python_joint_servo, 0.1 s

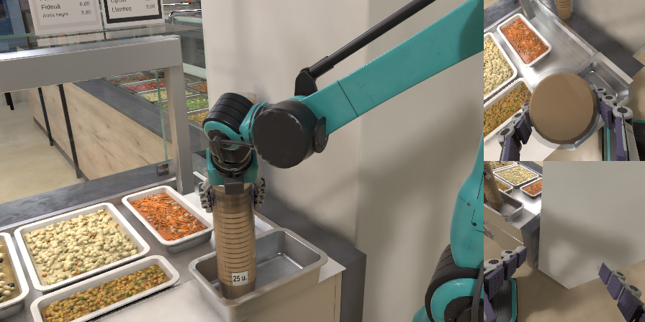R joints 7 -3 101 49 74 97, 522 -54 1287, 36 68 -64, 91 -41 8, 116. L joints 69 -3 124 29 70 122, 299 551 1118, 55 16 -82, 29 -96 0, 80. Torso joints 210. Camera -462 355 1523, 90 21 -38, 20 -98 -5
right.servo_j([0.128, -0.056, 1.755, 0.850, 1.296, 1.701])
right.gripper.move(0.116)
left.servo_j([1.205, -0.047, 2.164, 0.512, 1.214, 2.135])
left.gripper.move(0.080)
torso.move(0.210)

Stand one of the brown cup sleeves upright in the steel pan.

left.servo_j([1.206, -0.047, 2.162, 0.511, 1.215, 2.135])
left.gripper.move(0.094)
